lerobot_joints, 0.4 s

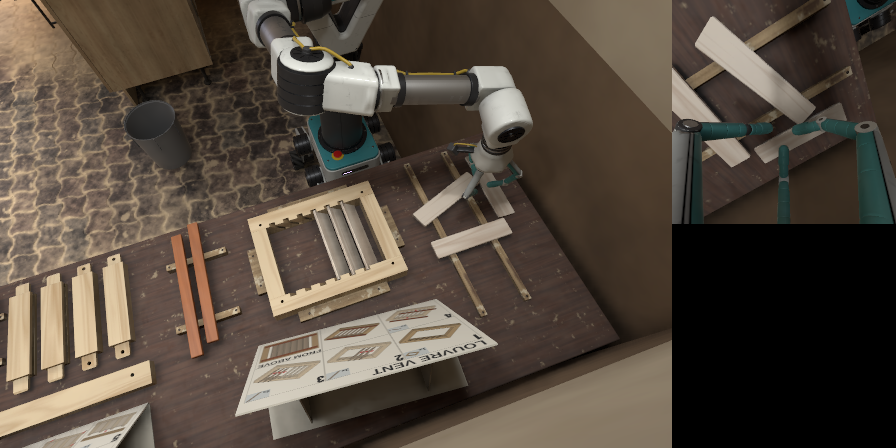R joints 117 3 -103 87 111 -71 -42, 600 173 54, -7 15 -99, -50 85 16, 30, tips 0 -24 183, 17 10 182, -17 10 182. Torso joints 193. Base. Camera 1004 -292 930, -44 10 -89, 32 95 -5
{"j1.pos": 116.9, "j2.pos": 3.4, "j3.pos": -103.5, "j4.pos": 86.6, "j5.pos": 111.1, "j6.pos": -71.4, "j7.pos": -41.8, "grip.pos": 17, "thumb_x.pos": 0.0, "thumb_y.pos": -24.5, "thumb_z.pos": 183.3, "index_x.pos": 16.9, "index_y.pos": 10.1, "index_z.pos": 182.3, "middle_x.pos": -17.2, "middle_y.pos": 9.6, "middle_z.pos": 182.1, "t1.pos": 193.2, "forward.pos": 0.0, "left.pos": 0.0, "turn_left.pos": 0.0}

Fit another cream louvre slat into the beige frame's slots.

{"j1.pos": 115.8, "j2.pos": -5.6, "j3.pos": -102.9, "j4.pos": 77.3, "j5.pos": 106.1, "j6.pos": -78.8, "j7.pos": -70.7, "grip.pos": 34, "thumb_x.pos": 0.0, "thumb_y.pos": -36.5, "thumb_z.pos": 183.8, "index_x.pos": 31.5, "index_y.pos": 18.3, "index_z.pos": 183.7, "middle_x.pos": -31.5, "middle_y.pos": 18.2, "middle_z.pos": 183.6, "t1.pos": 193.3, "forward.pos": -0.1, "left.pos": -0.1, "turn_left.pos": 0.0}
